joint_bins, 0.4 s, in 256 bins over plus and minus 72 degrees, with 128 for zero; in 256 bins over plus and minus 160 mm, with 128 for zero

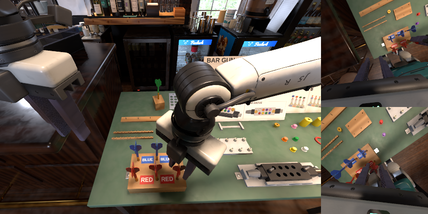R joints 110 23 -99 125 -76 79 -38, 296 -48 986, 0 0 -100, -67 -74 0, 36. L joints 144 49 -114 124 128 -88 55, 317 191 1118, 0 0 -100, -21 -98 0, 35. Torso joints 378. Base. Camera 152 2 1351, 72 1 -69, 2 -100 0

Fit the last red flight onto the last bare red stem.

130 128 130 127 131 130 127 71 128 128 128 128 128 128 128 71 128 128 128 128
